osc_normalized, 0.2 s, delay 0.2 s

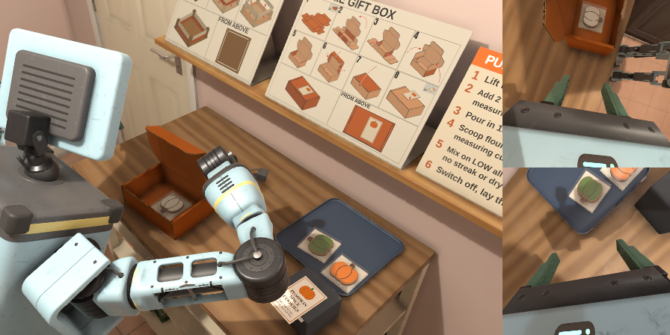R 513 -291 972, 36 -31 -88, -63 -77 1, 107. L 438 246 1037, 1 -47 -88, -100 -1 0, 60. Base. Camera -116 -842 1815, 58 52 -63, 67 -74 0

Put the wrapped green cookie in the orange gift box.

[0.214, -0.197, -0.066, -0.010, -0.014, -0.451, -0.94, 0.000, 0.000, 0.000, 0.000, 0.000, 0.000, -0.10, 0.000, 0.000, 0.000]
